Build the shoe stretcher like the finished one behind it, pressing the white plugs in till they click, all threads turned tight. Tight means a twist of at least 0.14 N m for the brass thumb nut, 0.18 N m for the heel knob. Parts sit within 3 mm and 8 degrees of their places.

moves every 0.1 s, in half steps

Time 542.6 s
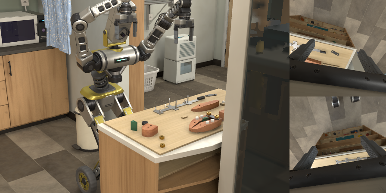C519 R476598773500600500575500566110e413578772 L556607790500600500575500566110e533586849

hold
B500500497
B500500489
B500500477
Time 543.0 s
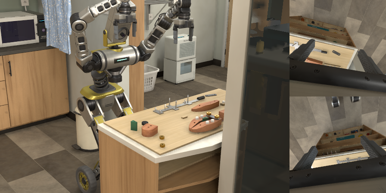C519 R475598773500600500576500565110e411578773 L556607788500600500576500565110e533586848

L499500499 B500500465
R499500499 B500500455
L499500499 B500500446
R497500500 L499500499 B500500437
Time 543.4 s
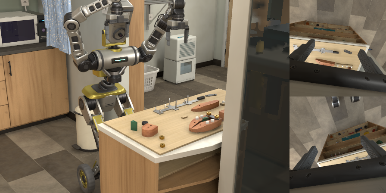C519 R464598770500600500584500555110e401578778 L546607775500600500584500555110e532586836

B500500431
L499500499 B500500426
B500500423
B500500422
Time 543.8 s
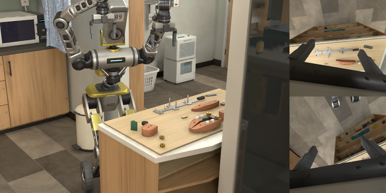C519 R443598768500600500595500532110e386578790 L523607752500600500595500533110e526587818

B500500422
B500500424
B500500428
B500500434
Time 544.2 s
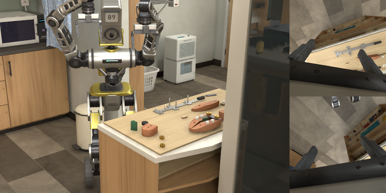C519 R424598772500600500599500511110e373578806 L499607738500600500599500511110e515587801

B500500441
B500500449
B500500459
R501500499 B500500470
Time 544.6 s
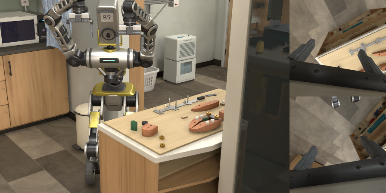C519 R413598775500600500600500497110e366578818 L483607732500600500600500497110e506587791

L503500500 B500500481
hold
L503500500 B505500505
B513500518
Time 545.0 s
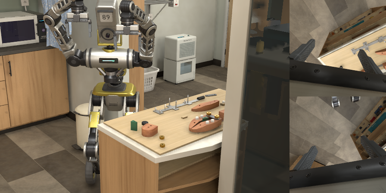C519 R411598775500600500600500495110e365578820 L481607731500600500600500495110e505587789

B523501530
R503502497 L503502497 B532501541
B540502551
R503500497 B547502560
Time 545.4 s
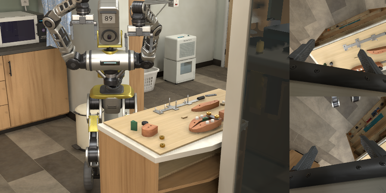C519 R423598756500600500600500508110e370578797 L497607721500600500600500508110e512586784

B552503567
L503502500 B556504572
B559504576
L501500501 B560504578
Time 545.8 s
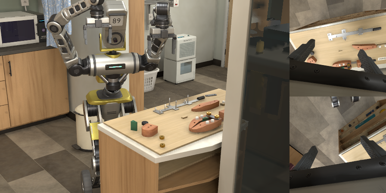C519 R446598728500600500595500530110e385578758 L526607711500600500595500530110e527586775

B559504577
B557504574
B554504570
B549503564
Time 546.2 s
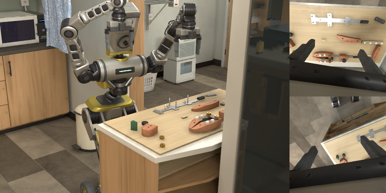C519 R475598706500600500586500550110e409578722 L557607707500600500586500550110e544586770

B543503555
B535502546
B527501535
L497498500 B518500524
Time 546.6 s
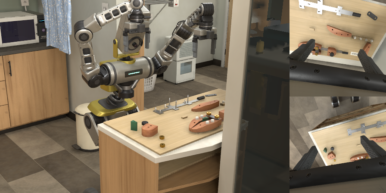C519 R494598697500600500579500561110e429578702 L575607708500600500579500561110e555586769

B509500511
R496500501
L497500500
L499500499
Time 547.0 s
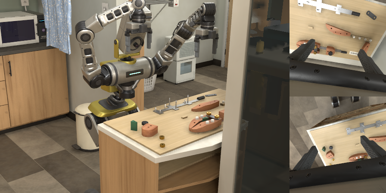C519 R494598696500600500579500562110e431578699 L576607708500600500579500562110e556586769

R501500499
hold
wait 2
R500496500 L500496500
R500484500e500484500 L500484500e500484500
